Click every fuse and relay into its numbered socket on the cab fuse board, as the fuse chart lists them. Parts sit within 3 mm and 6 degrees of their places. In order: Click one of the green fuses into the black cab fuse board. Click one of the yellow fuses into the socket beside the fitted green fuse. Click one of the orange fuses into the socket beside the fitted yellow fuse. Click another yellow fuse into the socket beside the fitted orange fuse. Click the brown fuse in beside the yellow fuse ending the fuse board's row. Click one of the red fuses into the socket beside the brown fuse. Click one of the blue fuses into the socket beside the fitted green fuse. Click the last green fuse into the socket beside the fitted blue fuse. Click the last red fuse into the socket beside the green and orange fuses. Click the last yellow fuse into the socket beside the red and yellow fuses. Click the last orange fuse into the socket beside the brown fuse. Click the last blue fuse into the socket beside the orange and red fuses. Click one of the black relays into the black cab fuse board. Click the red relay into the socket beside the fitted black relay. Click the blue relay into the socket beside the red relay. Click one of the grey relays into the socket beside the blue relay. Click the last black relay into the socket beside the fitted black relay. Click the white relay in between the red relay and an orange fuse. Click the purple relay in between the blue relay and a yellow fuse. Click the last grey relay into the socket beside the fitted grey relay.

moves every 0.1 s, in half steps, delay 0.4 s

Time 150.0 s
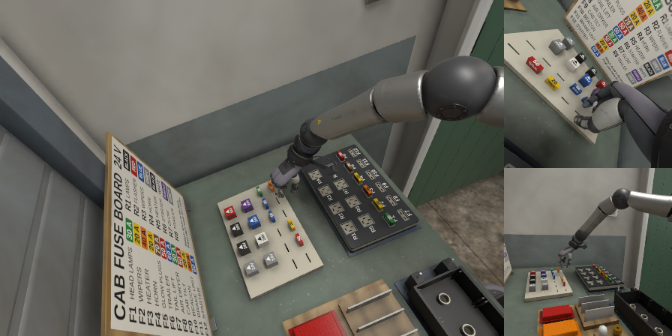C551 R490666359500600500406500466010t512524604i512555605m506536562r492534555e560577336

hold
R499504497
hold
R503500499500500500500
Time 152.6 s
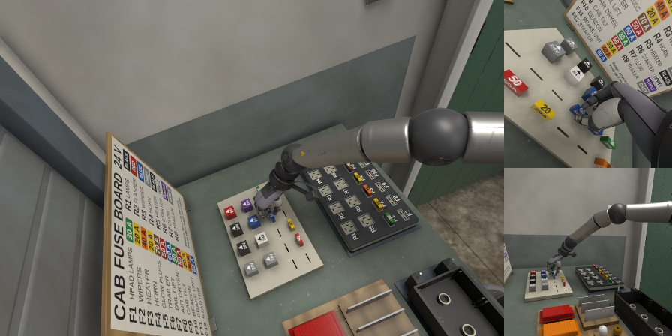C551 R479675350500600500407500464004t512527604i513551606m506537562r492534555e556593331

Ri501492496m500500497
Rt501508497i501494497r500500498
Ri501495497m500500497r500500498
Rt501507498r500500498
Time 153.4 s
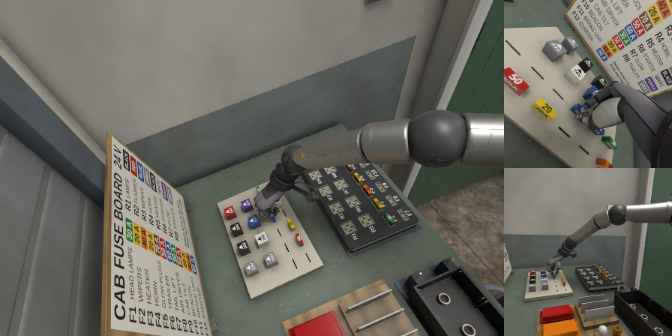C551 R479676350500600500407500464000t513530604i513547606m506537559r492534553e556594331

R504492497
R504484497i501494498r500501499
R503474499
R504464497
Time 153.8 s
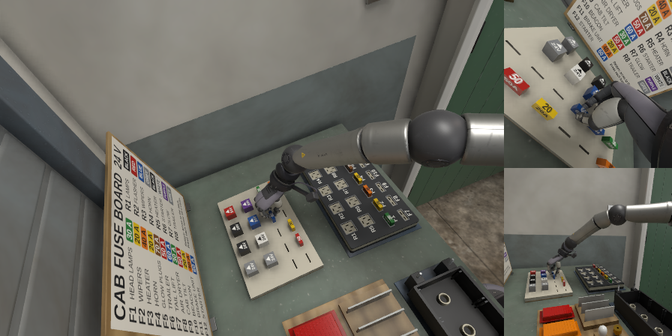C551 R479676350500600500407500464000t513529604i514547605m506537556r492534551e556594331

R511450497
R521438495
R546438495e515400506
R574448492
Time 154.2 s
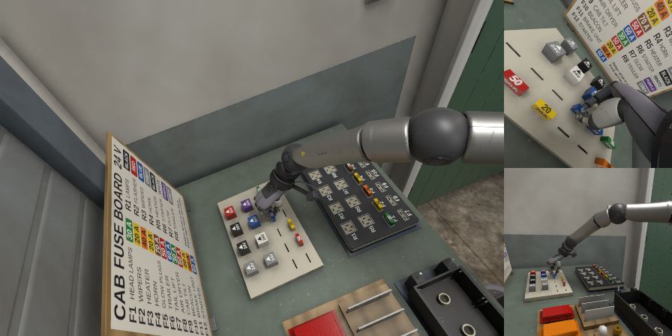C551 R479674350500600500407500464000t513529604i514547605m506537555r492535549e556592331

R607466491500502500500
R629482487
R643492483e569400566
R650496482
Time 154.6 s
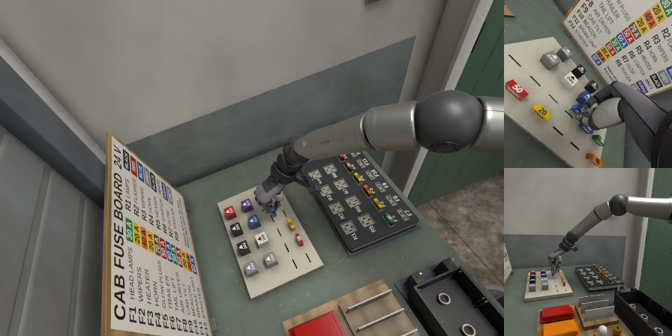C551 R481666350500600500407500464000t513529604i514547605m506537555r492535549e557582330

R651498481499500497500
R652500479
R652502479499502497500
R652504479
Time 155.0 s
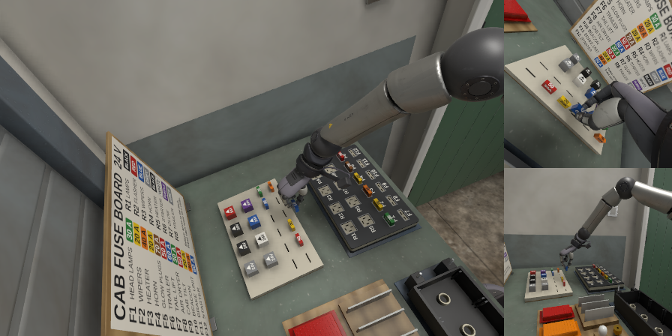C551 R499662349499600501406499466000t513529604i514547605m506537555r492535549e565563336

R650502482
R647502483501502498500
R644502486
R636504486e500484479
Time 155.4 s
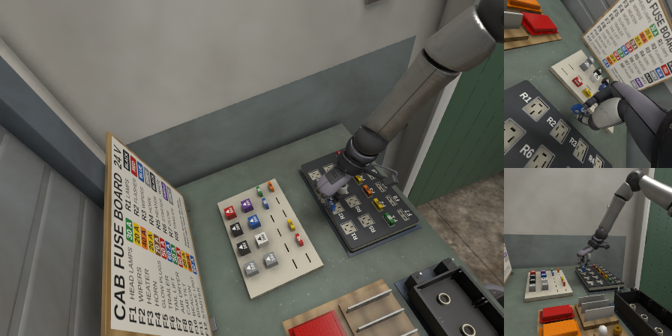C551 R522662346499600500406499466000t513529604i514547605m506537555r492535549e578553348

R619510489500502500500e484502480
R598518491e476516490
R565524494e478526504
R539526496e483528516
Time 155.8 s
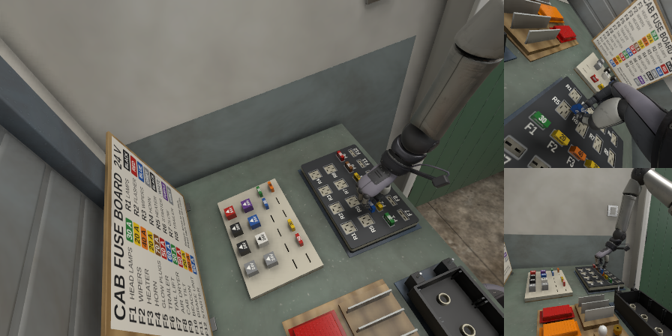C551 R545662344499600500406500467000t513529604i514547605m506537555r492535549e582547346

R519522499
R508516498
hold
hold
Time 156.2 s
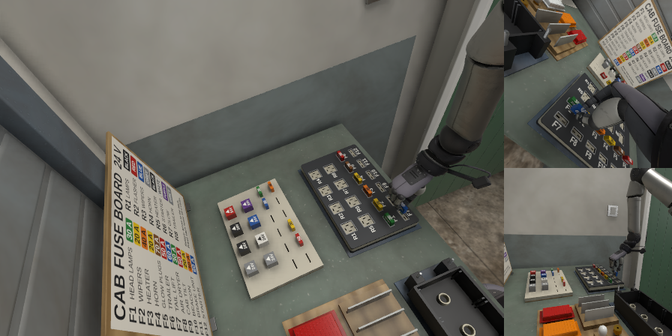C551 R562665342499600500405499467000t513529604i514547605m506537555r492535549e579548344

R501502498
hold
R501500498
hold
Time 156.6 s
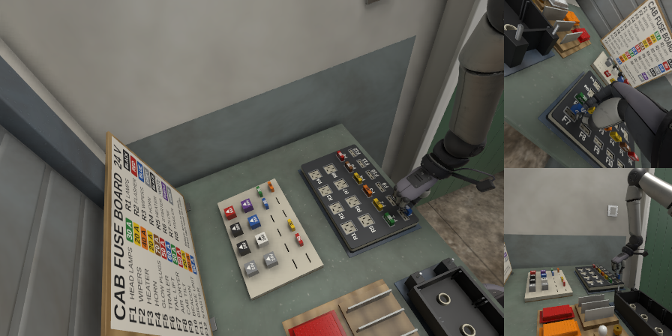C551 R564668342499600500405500468000t513529604i514547605m506537555r492535549e578551346

hold
hold
hold
R499500497
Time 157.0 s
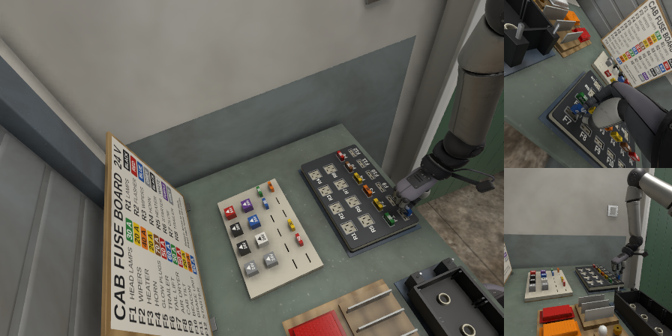C551 R564668342499600500405500467000t513529604i514547605m506537555r492535549e578552347

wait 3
R501502498500502500500
R503504499500504500500
R503508499
R503510499
R500512500
R500512500
hold
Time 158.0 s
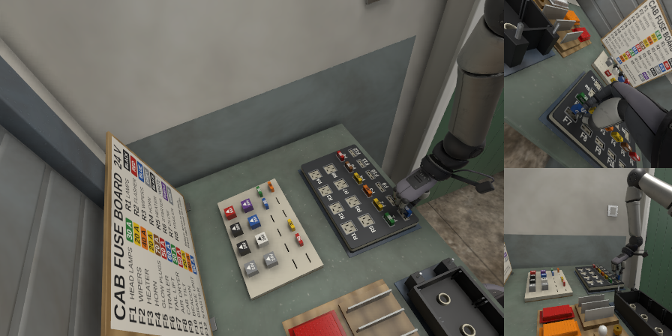C551 R564669342500600500405500468000t513529604i514547605m506537555r492535549e577552347

hold
hold
R500504496t501508497i501491497
R500506496t502516494i503484493
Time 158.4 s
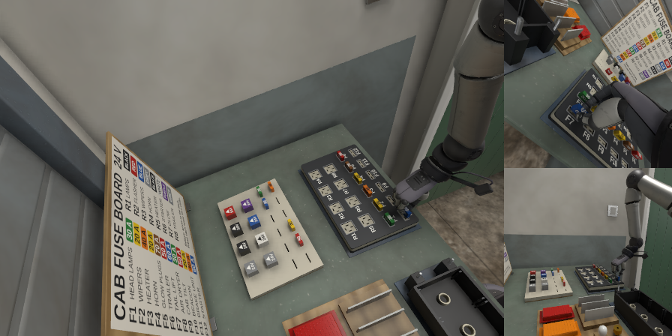C551 R564671342500600500405500469000t513530604i514547605m506537555r492535549e577554348

R499512497t503523490i505477489r500501499
R501518498i505477488m500501499
R501522498r500501498
R501522498m500500499
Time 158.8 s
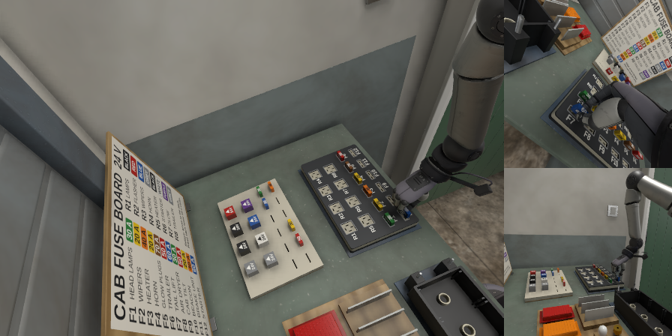C551 R564671342499600500405499469000t513530604i514547605m506537555r492535549e577554348

R500520500m500500499
hold
R500504500
R501494498
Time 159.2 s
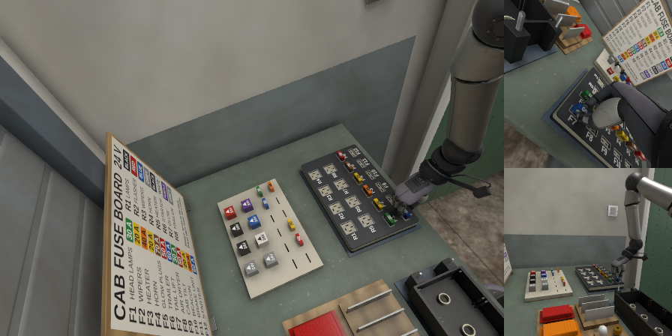C551 R564673342499600500405499469000t513531603i514546605m506538554r492536548e576556349

R501492498
R501492498
hold
hold
